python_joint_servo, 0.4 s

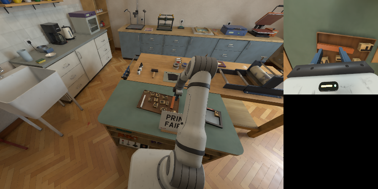R joints 13 49 89 0 42 -99, 647 -133 72, 0 0 -100, -100 6 0, 54. Torso joints 538. Base. Camera 4 154 769, 69 4 -73, 6 -100 0
arm.servo_j([0.222, 0.847, 1.556, -0.003, 0.739, -1.729])
arm.gripper.move(0.054)
torso.move(0.538)
base.move(0.000, 0.000, 0.000)

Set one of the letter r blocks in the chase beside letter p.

arm.servo_j([0.038, 0.901, 1.450, 0.004, 0.788, -1.647])
arm.gripper.move(0.055)
